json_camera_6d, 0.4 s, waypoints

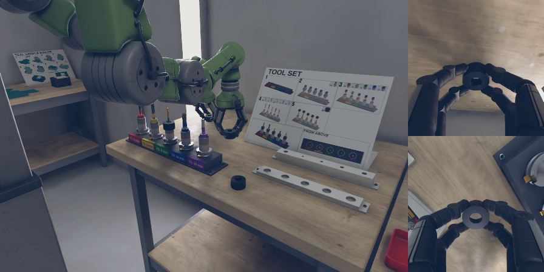R 90 -14 939, 4 92 38, -97 12 -20, 19, tips 19 -17 145, 18 17 145, -18 17 145, -18 -17 145. L 27 -93 1258, 22 75 62, -83 -18 53, 23, tips 19 19 146, 18 -20 146, -18 -16 145, -18 16 145. Base. Camera 425, -4 -92 -38
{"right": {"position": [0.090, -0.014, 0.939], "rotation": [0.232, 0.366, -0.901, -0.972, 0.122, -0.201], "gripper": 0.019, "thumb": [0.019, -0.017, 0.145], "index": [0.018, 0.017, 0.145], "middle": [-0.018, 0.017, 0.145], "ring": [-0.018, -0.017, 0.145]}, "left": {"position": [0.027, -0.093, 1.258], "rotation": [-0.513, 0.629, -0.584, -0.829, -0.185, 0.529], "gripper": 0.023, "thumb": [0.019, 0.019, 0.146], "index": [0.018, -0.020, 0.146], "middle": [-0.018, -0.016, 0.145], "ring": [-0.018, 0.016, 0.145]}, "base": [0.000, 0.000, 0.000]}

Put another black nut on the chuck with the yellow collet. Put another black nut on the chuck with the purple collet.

{"right": {"position": [0.087, -0.053, 0.920], "rotation": [0.517, 0.305, -0.800, -0.855, 0.226, -0.467], "gripper": 0.004, "thumb": [0.019, -0.004, 0.140], "index": [0.018, -0.002, 0.137], "middle": [-0.018, -0.002, 0.137], "ring": [-0.018, 0.002, 0.136]}, "left": {"position": [0.027, -0.093, 1.258], "rotation": [-0.513, 0.630, -0.583, -0.829, -0.185, 0.528], "gripper": 0.008, "thumb": [0.018, 0.002, 0.139], "index": [0.018, 0.004, 0.136], "middle": [-0.018, 0.005, 0.137], "ring": [-0.018, -0.004, 0.136]}, "base": [0.000, 0.000, 0.000]}
